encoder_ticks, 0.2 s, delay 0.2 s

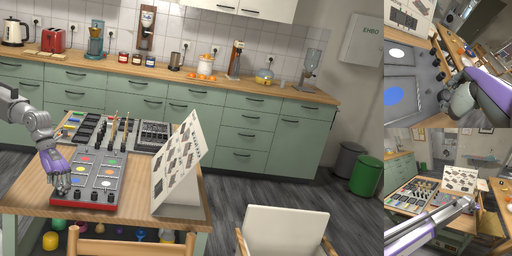R joints 52 89 143 -6 -50 10, 506 -588 915, 3 -4 -100, 51 -86 4, 24, tips 15 28 122, 23 67 123, 6 66 123, -8 29 64, -17 31 56. Torso joints 622. Base. Camera 468 -1684 1580, 36 87 -34, 93 -33 17
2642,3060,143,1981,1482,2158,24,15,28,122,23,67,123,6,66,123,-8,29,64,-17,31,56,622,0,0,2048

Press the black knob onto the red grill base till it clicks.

2642,3050,143,1980,1492,2159,9,17,49,114,22,56,121,6,56,119,-8,29,63,-16,31,57,622,0,0,2048
